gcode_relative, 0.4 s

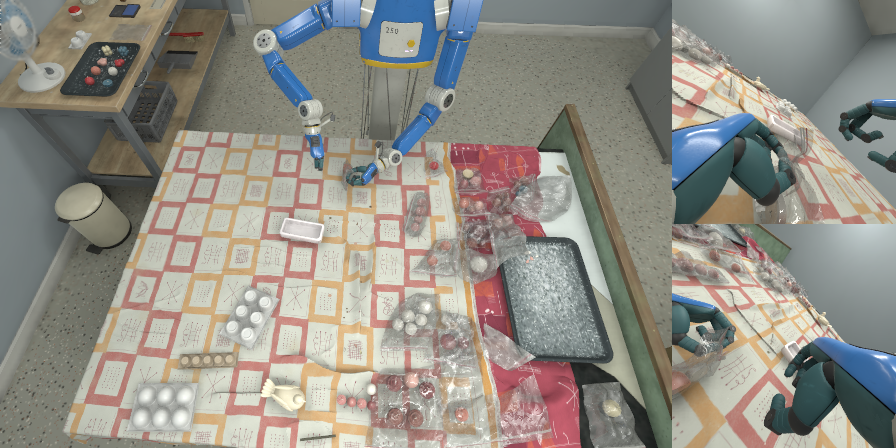R 523 -292 893, -1 0 -100, 98 19 -1, 17, tips 17 24 106, 17 70 107, 6 44 75. L 526 -186 823, 1 -98 -17, -100 -1 0, 0, tips 18 -42 105, 19 -55 107, 6 -45 63. Base. Camera 1497 -142 2072, -51 -4 -86, -7 100 -1

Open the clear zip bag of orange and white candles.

T1 G91 G1 X0.0 Y0.0 Z0.0 A0.0 B0.0 C0.0 S17.3
